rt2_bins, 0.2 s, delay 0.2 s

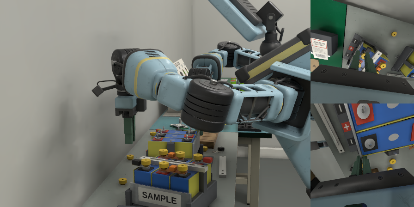R 405 -100 100, -1 3 -100, 99 16 0, 5. L 456 404 203, 0 0 -100, 18 -98 0, 16. Base. Camera -34 1432 511, 37 -91 -18, -93 -37 -2

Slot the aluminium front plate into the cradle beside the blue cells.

0 128 129 118 127 128 131 255 128 128 128 128 128 128 218 128 128 128
